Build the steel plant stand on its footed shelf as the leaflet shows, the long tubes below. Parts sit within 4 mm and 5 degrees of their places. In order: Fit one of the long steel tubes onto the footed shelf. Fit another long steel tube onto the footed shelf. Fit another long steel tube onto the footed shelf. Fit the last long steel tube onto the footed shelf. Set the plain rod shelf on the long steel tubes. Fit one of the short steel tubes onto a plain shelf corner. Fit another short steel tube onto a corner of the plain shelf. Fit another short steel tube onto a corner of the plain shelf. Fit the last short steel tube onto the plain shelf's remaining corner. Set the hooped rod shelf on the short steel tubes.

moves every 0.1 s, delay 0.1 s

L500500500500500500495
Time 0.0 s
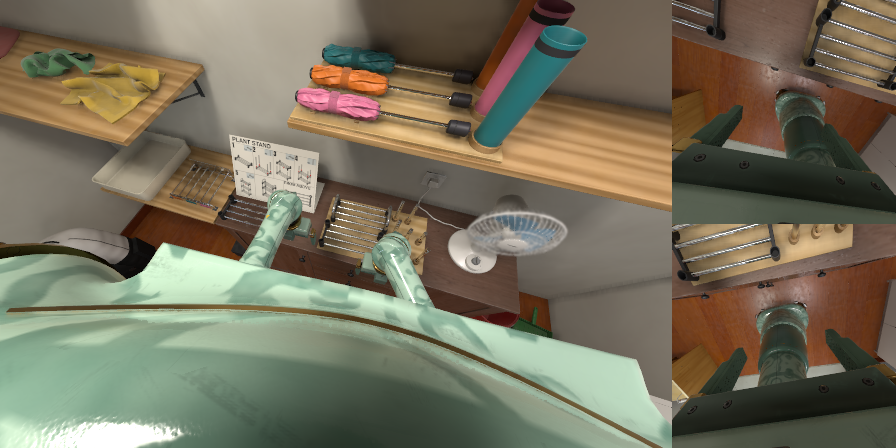C563 R535675292500600500597500476110e556608224 L468678327499600501597501476110e450608258 E514563

R505501499 L496500499
R512503498 L490500497500500500486
R525506495 L480501494500499500500
R538509493 L470503491500499500483
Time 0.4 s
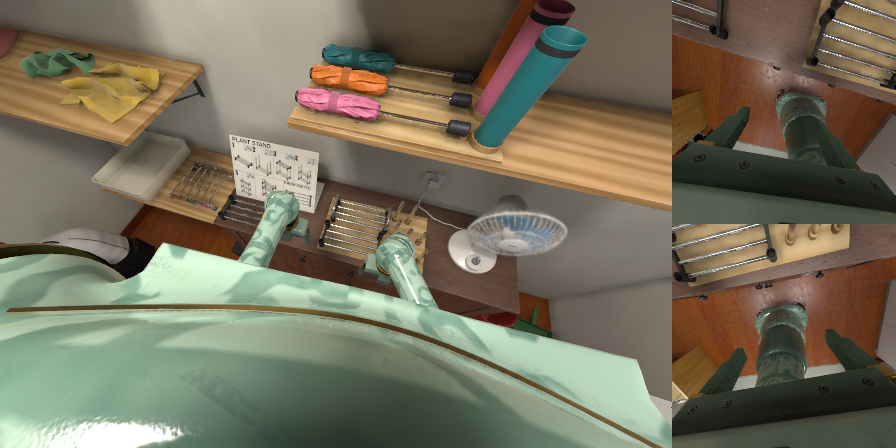C563 R538676291500600500597500476110e558608224 L465678326500600501597501476091e449608258 E514563

R546512492500501500500 L462504489500499500500
R550513492 L457504487500499500484
R552514492 L454504487500498500500
R552514492 L453504488500498500486
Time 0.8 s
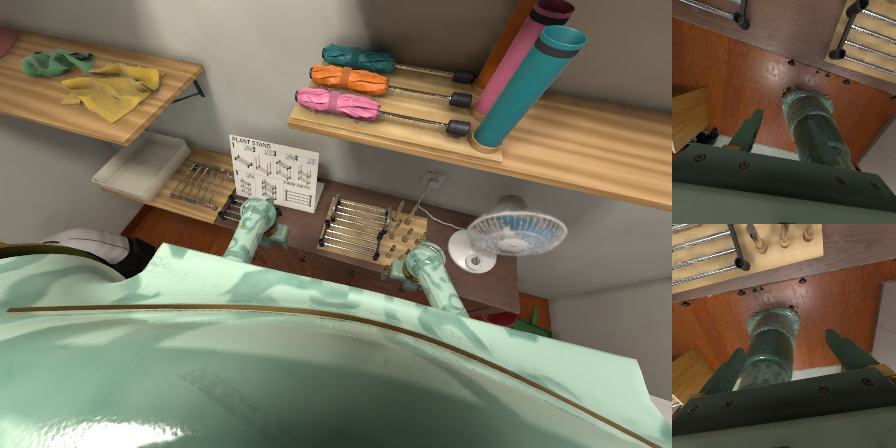C563 R559682288500600499597500475110e569608220 L448680322500600501598501478058e440608252 E514563

R551513492500501500500 L456504488
R548512492e529493496 L460503489500499500494
R539509493 L468502491
R528506495 L478502493
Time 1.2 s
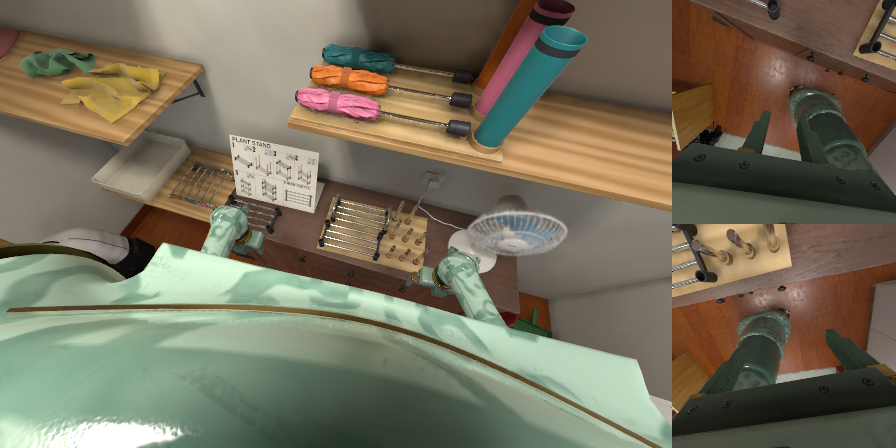C563 R580687284500600499597500475110e582606218 L430681317500600500598500480038e429607247 E514563

R516504498 L487501496
hold
hold
hold
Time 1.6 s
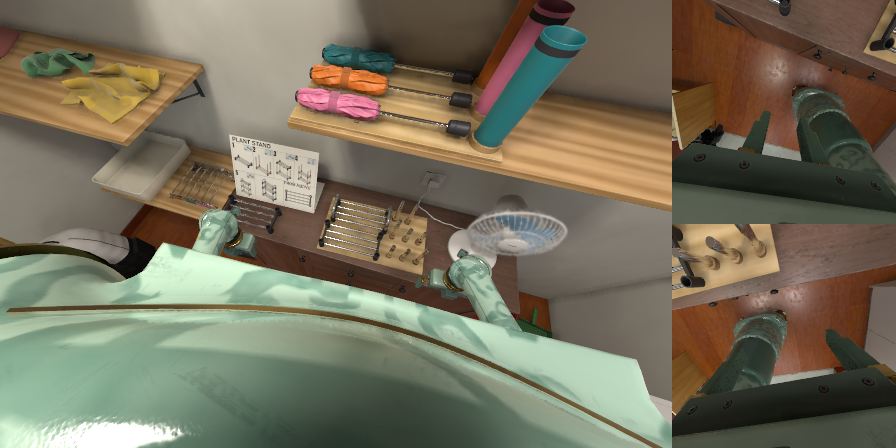C563 R586689284500600499597500474110e586604218 L425682315500600500598500480038e425606246 E514563

hold
R500500499
hold
R500500499
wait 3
R500499500
hold
Re501505497 Le499505498
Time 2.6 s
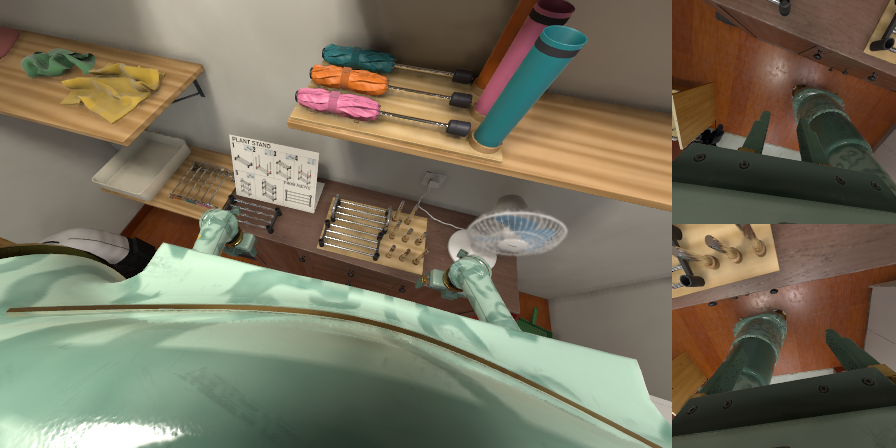C563 R585689284500600499597500475110e586604218 L425682315500600500598500480038e425606246 E514563

R500499499e502508495 L500499500e499509497
Re502510495 Le500511497
Re502511495 Le500512497
Re502514495 L500500500500499500500e501514497
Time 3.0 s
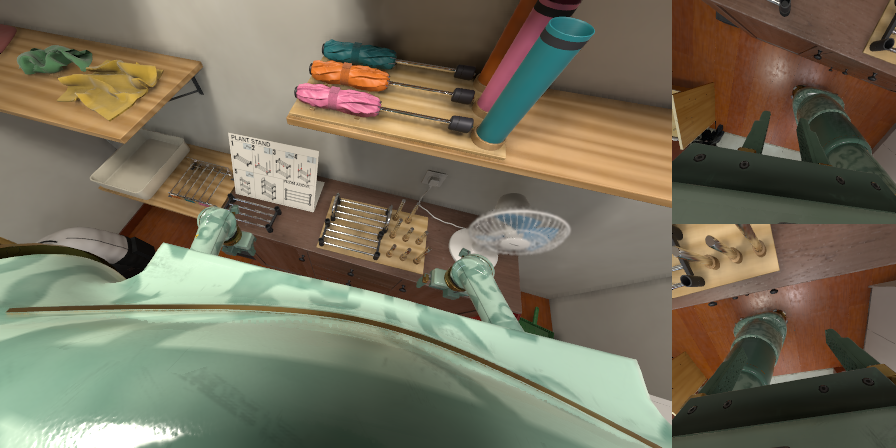C563 R585685283500600499597500475110e587604216 L425679315500600501598500480038e425606245 E514563

Re502515495 Le501516496
Re502517495 L500499500500500500500e501518497
Re502518495 Le502520497
Re502519495 Le503521498
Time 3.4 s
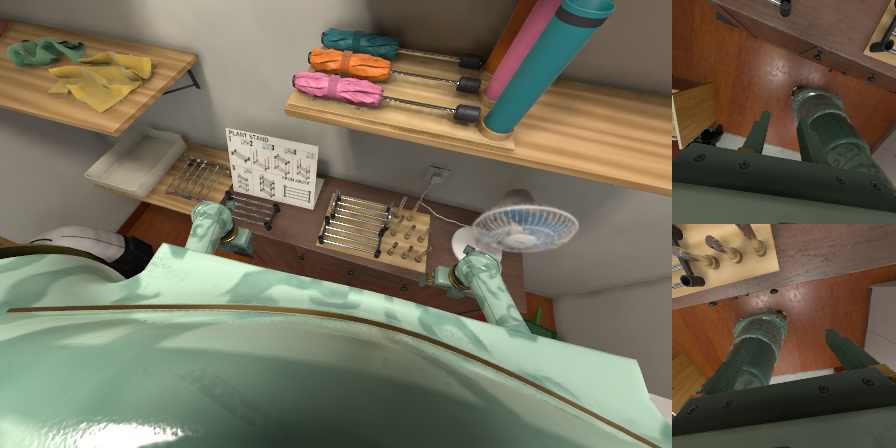C563 R585677283500600500597500475110e588605213 L425670315500600501598501480038e426607243 E514563

Re502519496 Le503521499
Re502519497 Le503521500
Re502519497 Le503521500
Re501520498 Le504521501
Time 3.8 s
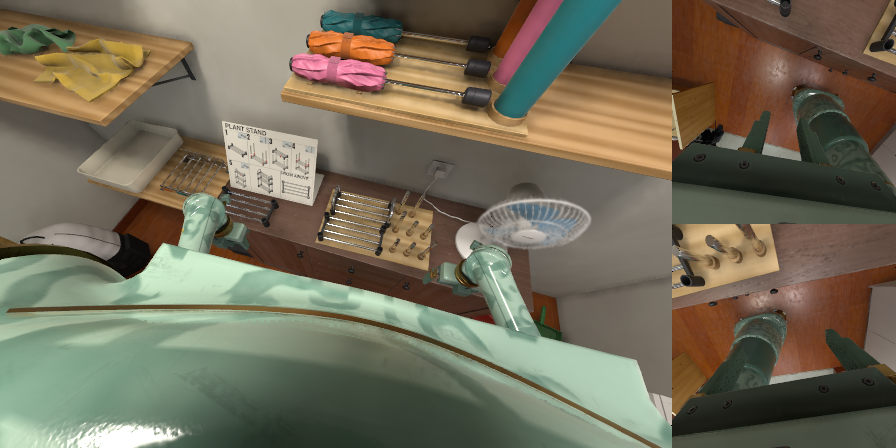C563 R585669283500600500597500474110e589604212 L425662315500600501598501481038e427607242 E514563

Re501520498 Le505522502
Re501520499 Le506522503
Re501520499 Le506522503
Re501520500 Le507522504
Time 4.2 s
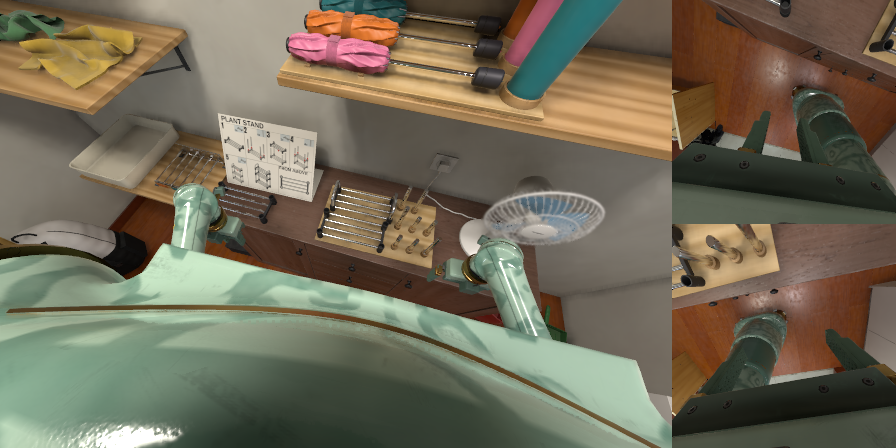C563 R585661283500600500597500475110e589603211 L425654315500600501598501481038e429607242 E514563

Re501520501 L500501501e508522505
Re501520501 Le509522506
Re501517501 Le509519506
R500501500e501514501 Le509515505
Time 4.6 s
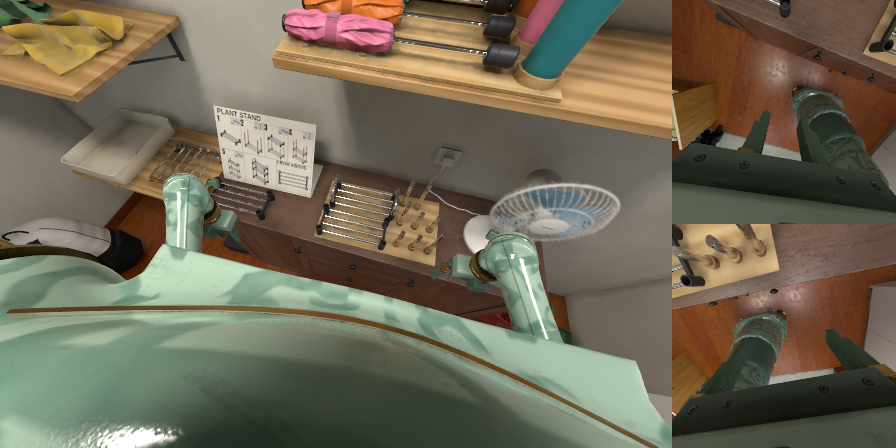C563 R585652283500600500597500474110e589603211 L425645315500600501598501481038e432607244 E514563

Re501510501 Le507512504
Le505509503
L500501500
Le503503501
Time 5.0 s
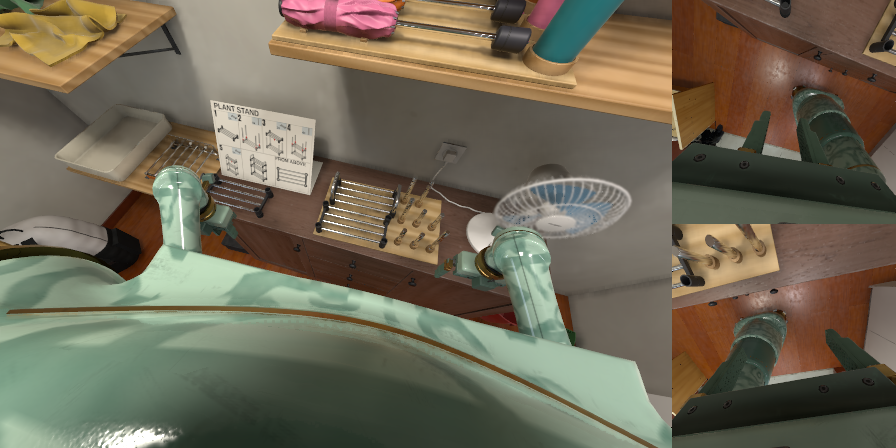C563 R585647282500600499597500474110e590603211 L425640315500600501598501481038e435608246 E514563

hold
hold
hold
B501500497
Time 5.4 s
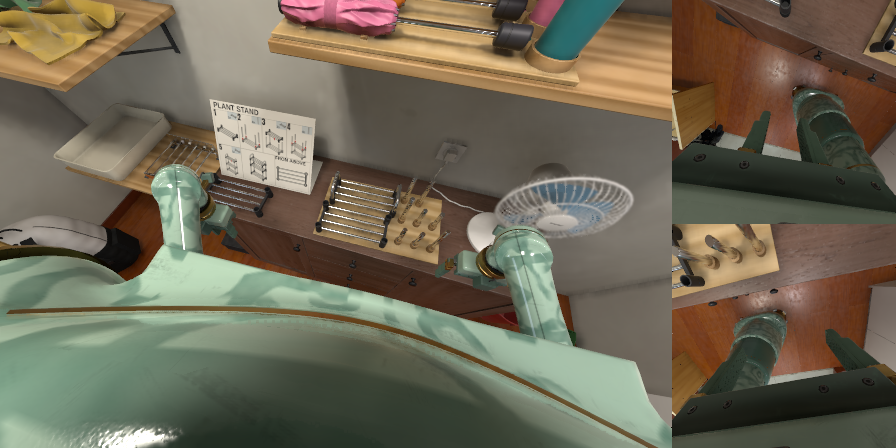C563 R585647282500600499597500474110e590603212 L425640315499600501598501481038e436608246 E514563

B504500487
B507501472
B511501458
B515501446
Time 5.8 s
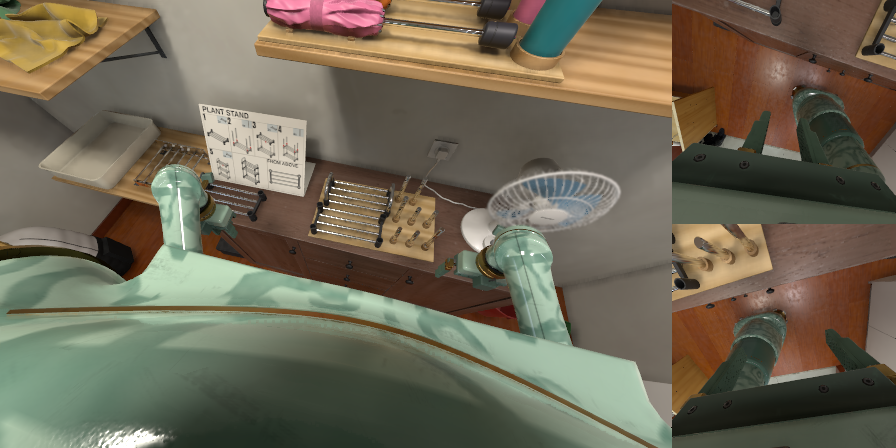C563 R585647282500600499597500474110e590603212 L425640315500600501598501481038e436608246 E514563

B518501437
B519502431
B519502428
B519501427
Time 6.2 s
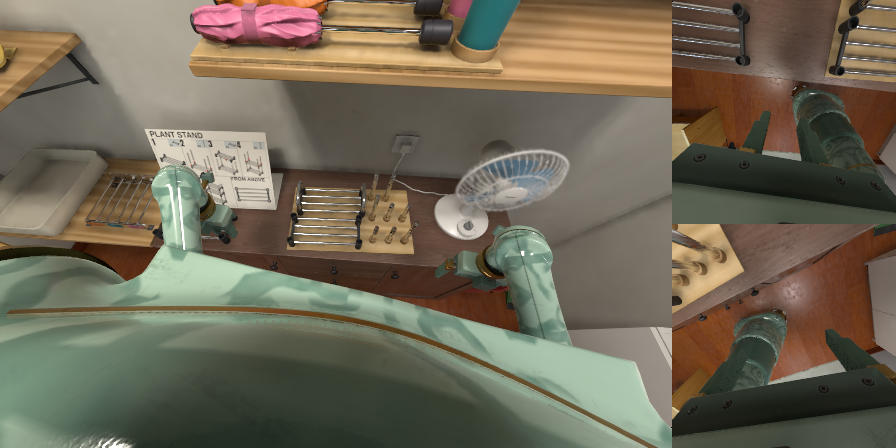C563 R585647282500600499597500474110e590603213 L425640314499600501598501481038e435608243 E514563

B519501430
L501499499 B518501437
R500500500 B515501447
B511501458
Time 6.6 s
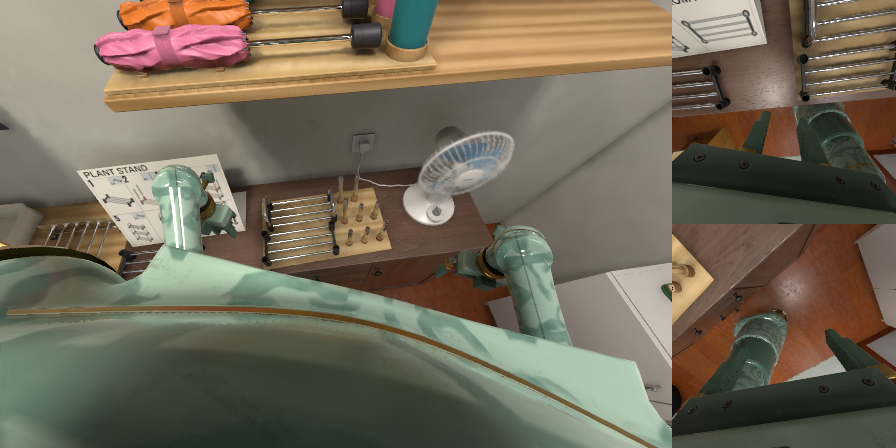C563 R585647282500600499597500474110e590603211 L425640314499600500598501481038e436608246 E514563

B508501471
B504501486
hold
hold
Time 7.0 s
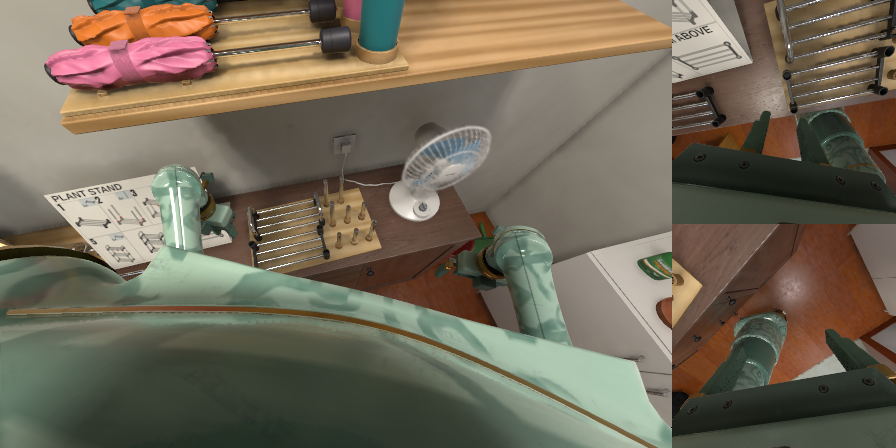C563 R585647282500600499597500474110e590603211 L425640314499600500598501481038e436608246 E514563

hold
hold
hold
E504500
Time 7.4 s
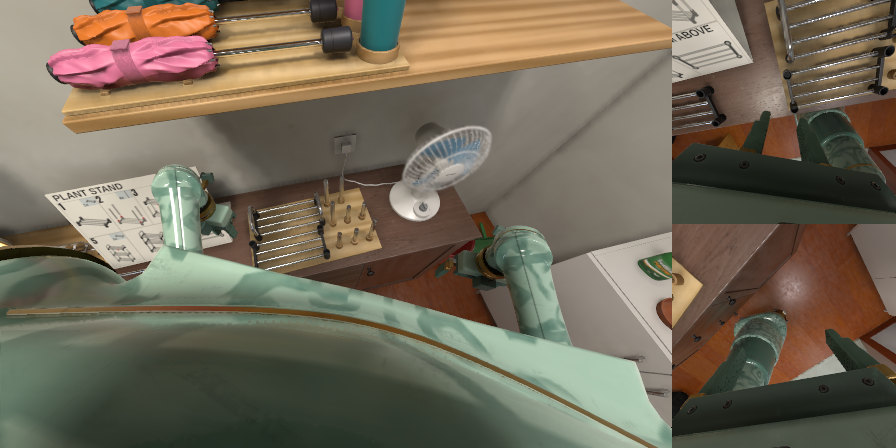C563 R585647282500600499597500474110e590603211 L425640314499600501598501481038e436608246 E514563

E523500
E554500
E587500
E612501
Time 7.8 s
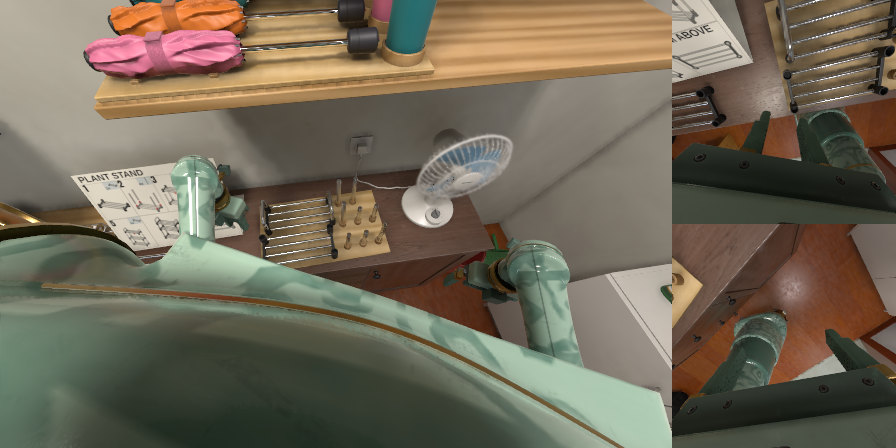C563 R593647266500600499590500457110e584603196 L441640327500600501593501463038e439608258 E524563

E622501
E614501
E589500
E554500
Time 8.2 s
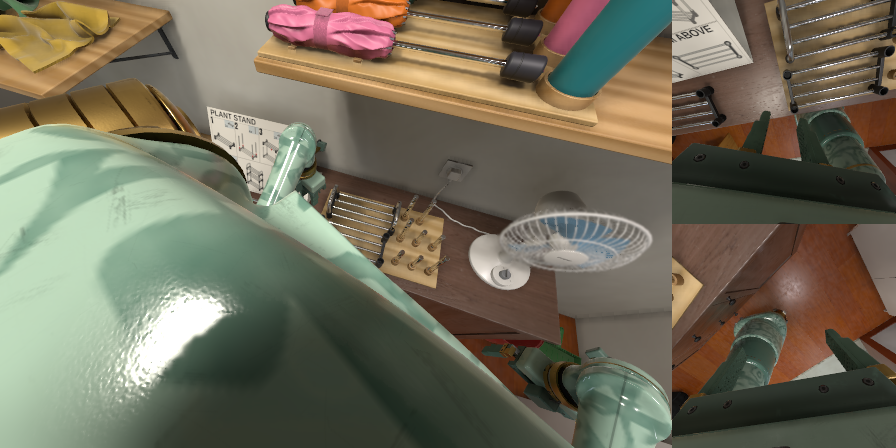C563 R599647220499600500560500420110e558603162 L493640344500600501565501424038e459608284 E552563

hold
hold
hold
hold
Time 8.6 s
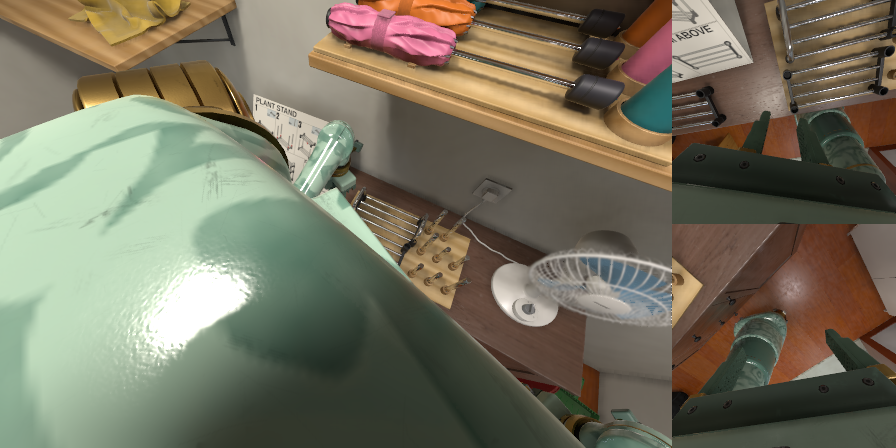C563 R597647211499600500552500415110e552603157 L503640345500600501558501418038e464608288 E557563

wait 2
R505497498500501500500 L506499502
R511494496500503500500 L513499505
R521490493500505500500 L522498509500501500500
R528486491500507500500 L529497513
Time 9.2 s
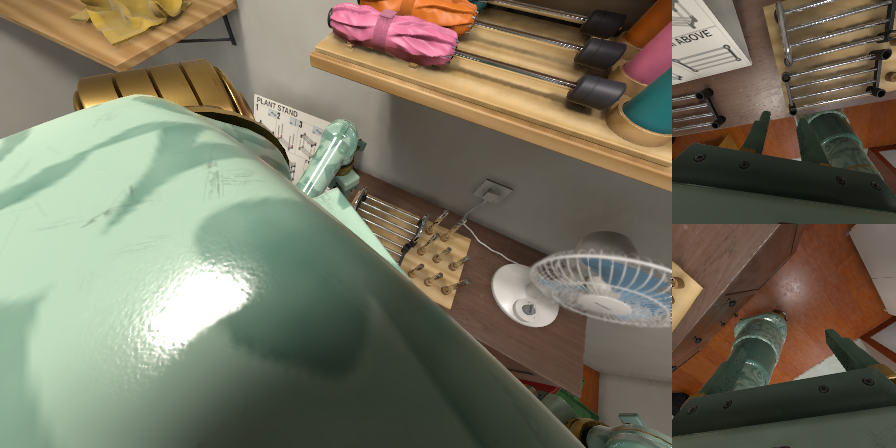C563 R600645210499600500550500413110e555602157 L507640346500600501558500418038e469608291 E557563

R531484490500508500500 L533496514500501500500
R529485491500507500500 L533497513500501500500
R523488493500506500500 L525497510
R515492494500504500500 L516498507
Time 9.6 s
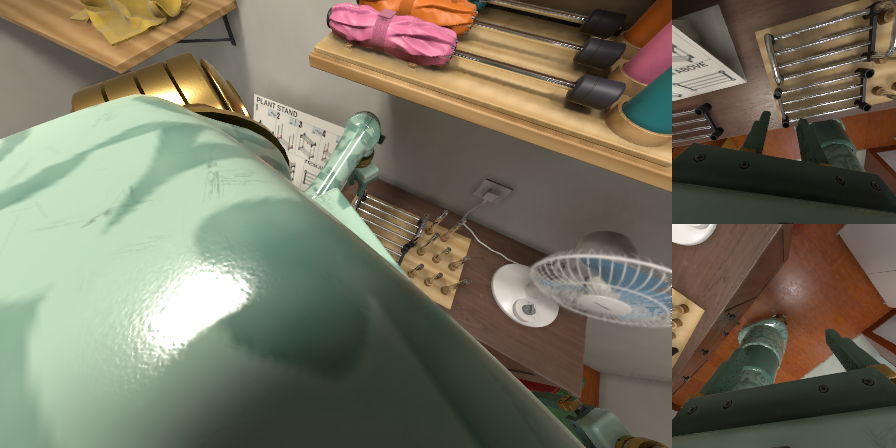C563 R612639207499600500541500409110e561600158 L519639351500600500556501417038e477607297 E557563

R506495497 L507499503
R501498499 L502499501
hold
R500500500
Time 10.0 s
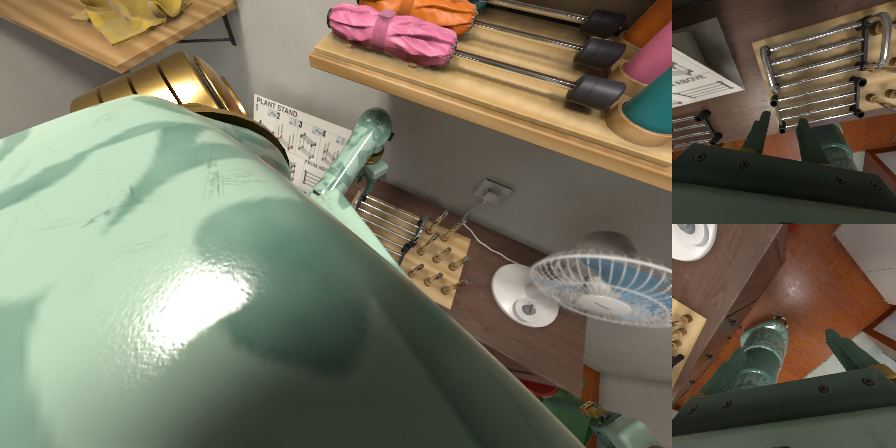C563 R616637205499600500538500408110e565599157 L524638353500600501556501417038e480606300 E557563

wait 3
R500499500
hold
hold
R500500500
Re498502503
hold
hold
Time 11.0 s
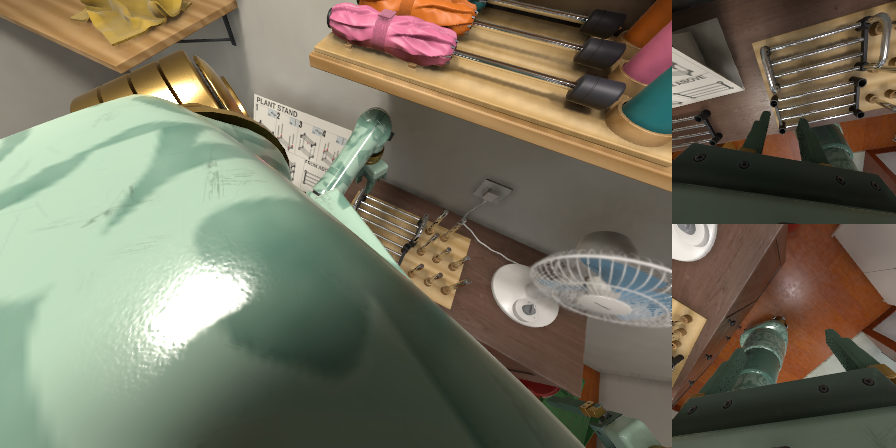C563 R616637205499600500538500408110e564599158 L524638353500600501556501417038e480606300 E557563

Le491499507
Le478497519
L499499501e470494527
Le468491531
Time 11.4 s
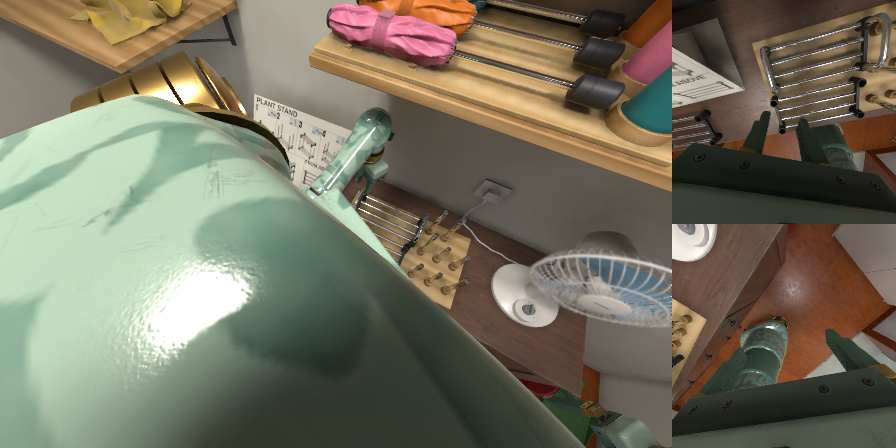C563 R616637205499600500538500408110e564599158 L524638353500600501556501417038e473605307 E557563

Le468487534
Le470483535
Le473479535
Le477476535
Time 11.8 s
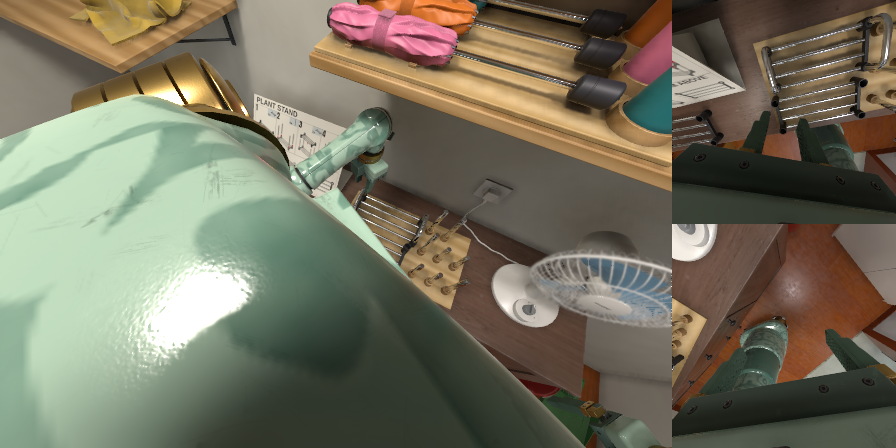C563 R616637205499600500538500408110e564599158 L524638354500600501556501417038e463600317 E557563

Le481474534
Le486479526
hold
hold
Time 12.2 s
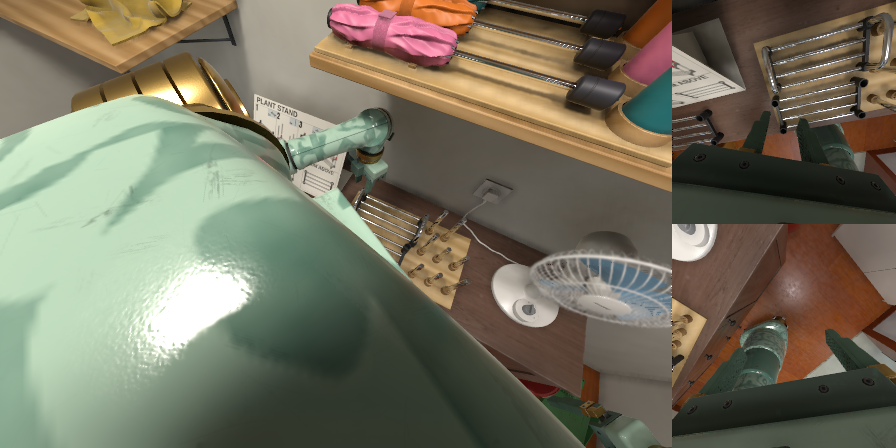C563 R616637205499600500538500408110e564599158 L524638353500600501556501417038e455590331 E557563

hold
hold
hold
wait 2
R500499500e502503499 Le499501504
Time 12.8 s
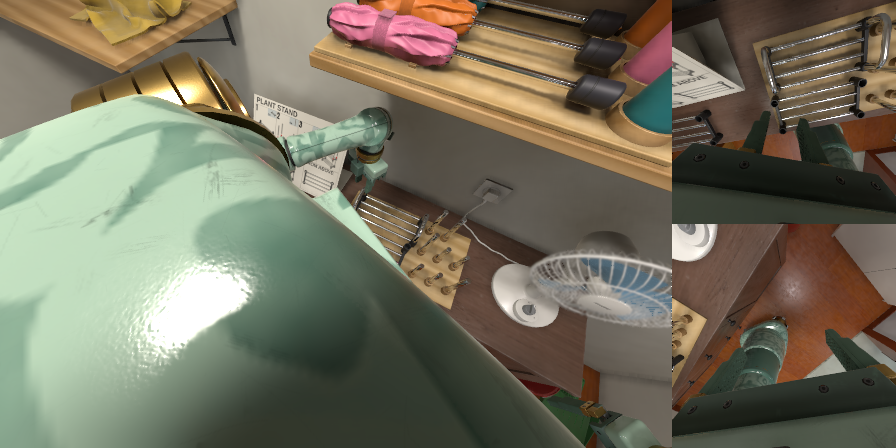C563 R616637205499600500538500408110e564599158 L524638353500600501556500417038e455590331 E557563

Re504505498
Re506505496 L500499500e499504505
Re507505495 Le499505505
Re508506495 Le499506506
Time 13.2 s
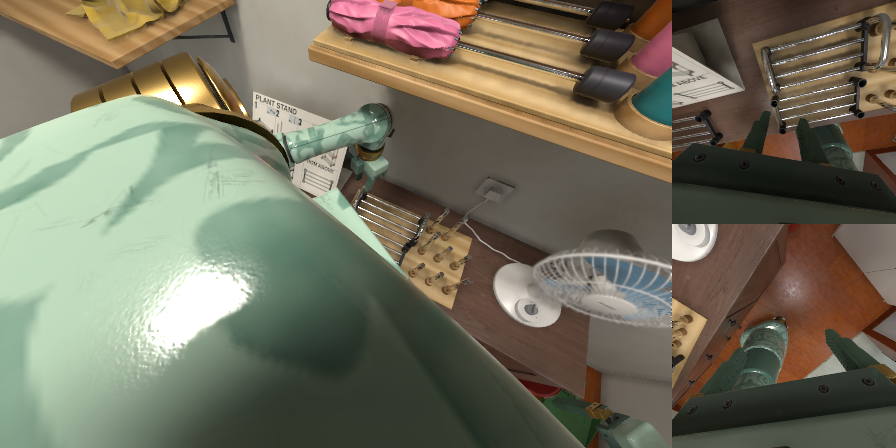C563 R616633205499600500538500408110e566598157 L524634353500600501556500417038e454588333 E557563

Re509507494 Le499506508
Re512506492 L499499500e499507509
R500499500e514505490 Le499507510
Re516504488 Le499507511
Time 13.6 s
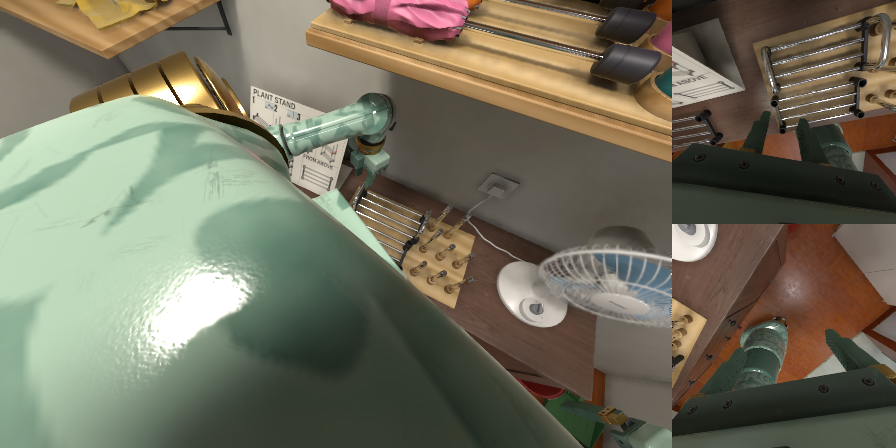C563 R616628205500600500538500408110e569595154 L523629353500600501556500417038e453585336 E557563

Re517503488 Le500507512
Re518502488 L500499500e500506513
Re518502488 Le500506513
Re518501489 Le500505514
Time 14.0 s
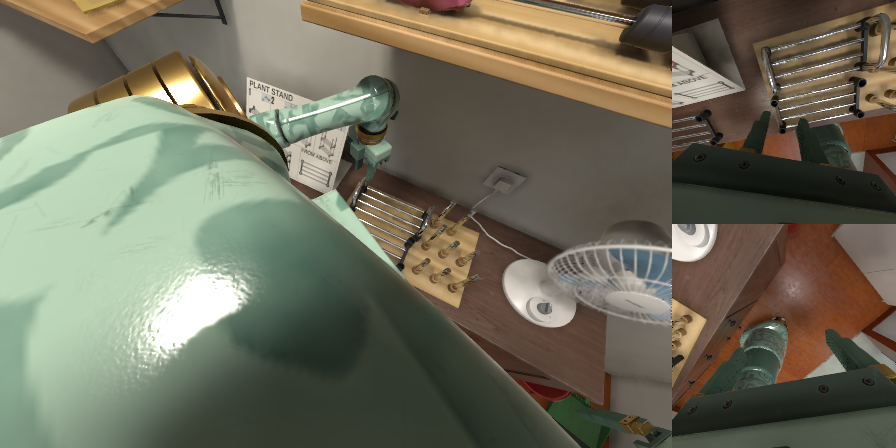C563 R615619204500600500538500408110e577587147 L522619352500600501556501417038e452579341 E557563

R499499500e518501490 L500499500e500504514
Re517500491 Le500504513
Re516500492 Le500504512
Re515500493 Le500503512
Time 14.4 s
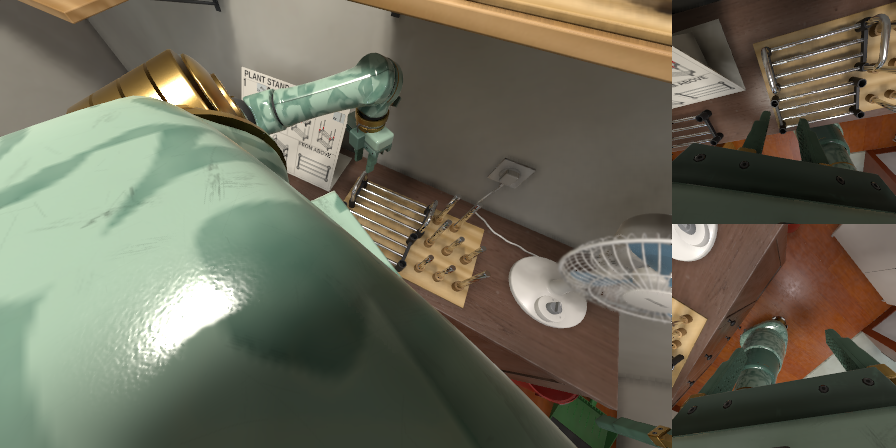C563 R613611204500600500538500407110e582580144 L521612352500600501556501417038e451573345 E557563

Re515500493 Le501503512
Re514501494 Le501503512
Re514501495 Le501503511
R500500499e513501495 Le501503511
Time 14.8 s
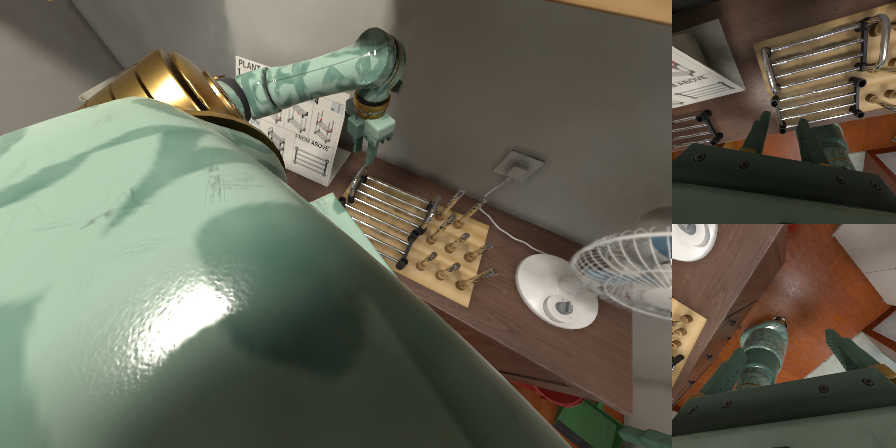C563 R612600203500600500538500407110e588570139 L519601351500600501556501417038e449565350 E557563

Re513501496 Le501504510
Re512501497 Le502504510
Re512501498 Le502504509
R499500500e511502498 Le502504509
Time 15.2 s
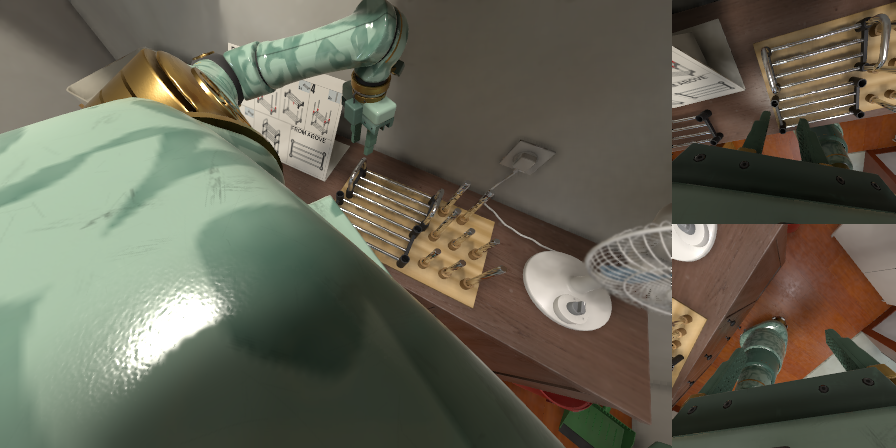C563 R610591201500600500538500408110e591561136 L517592349500600501556501417038e448557353 E557563

Re511503499 Le502505508
Re509503499 Le502504507
Re507502500 L500500500e502504506
Re506502500 Le502504504
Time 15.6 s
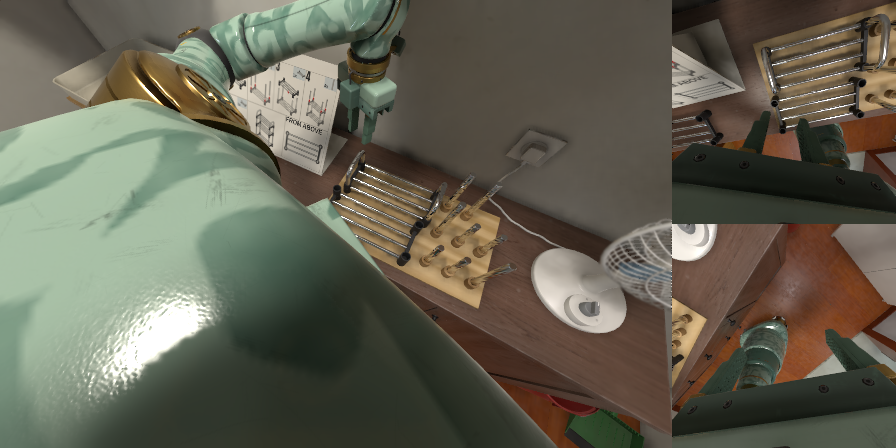C563 R607582200499600500538500408110e593553134 L515583348500600501556501417038e446550355 E557563

Re505502500 Le502504504
R500501500e504502500 Le502503503
Re503502500 Le501503502
hold
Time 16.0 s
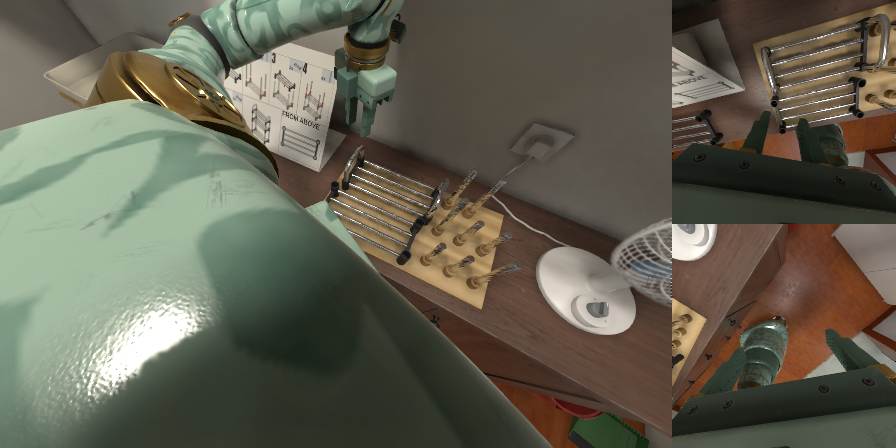C563 R606578199500600500538500408110e593549133 L514579347500600501556500417038e445547355 E557563

Re502502501 L500501500e501502501
hold
hold
hold
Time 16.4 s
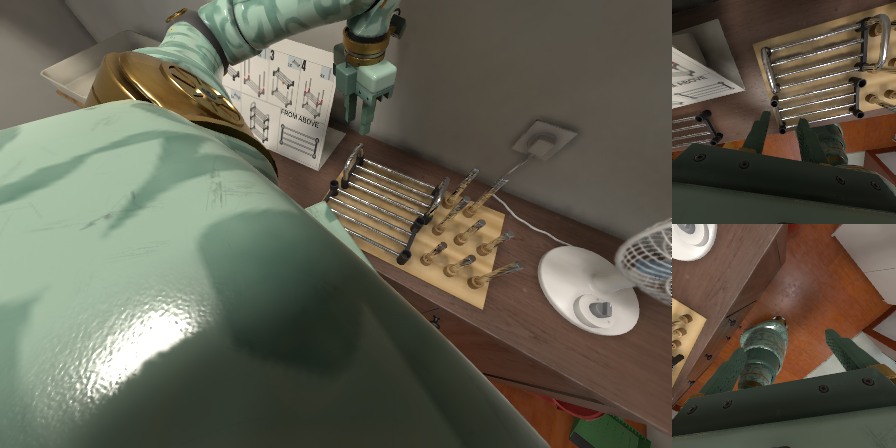C563 R606576199499600500538500407110e593549133 L513578347500600501556501417038e445546355 E557563

hold
B500499505
B501496519
B503493537
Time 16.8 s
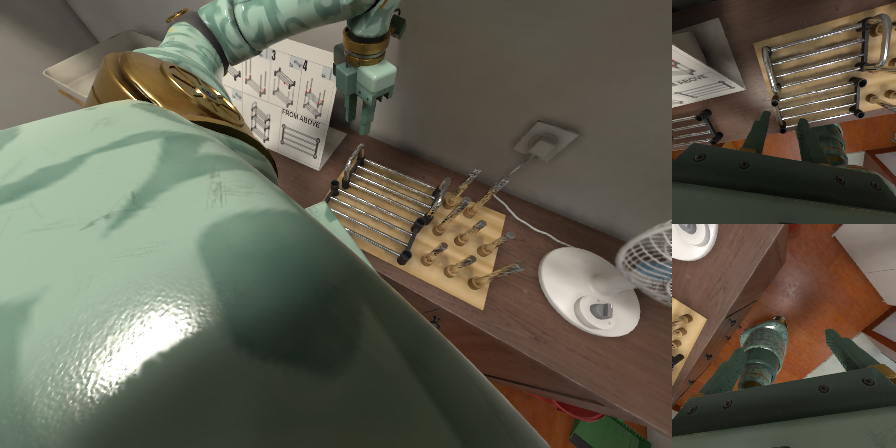C563 R606577199499600500538500408110e593549132 L514578347500600501556500417038e446546356 E557563

B504491550
B504490553
B503491544
B502495527
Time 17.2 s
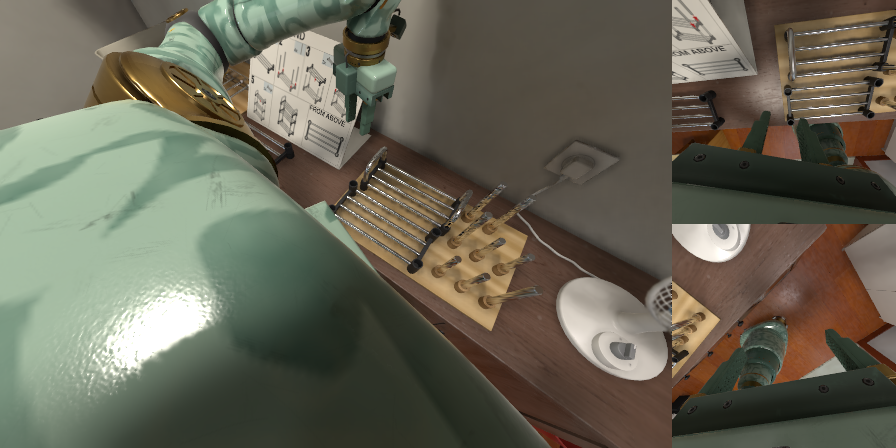C563 R606577199499600500538500408110e594549133 L514578347500600501556500417038e445546355 E557563

hold
hold
hold
hold
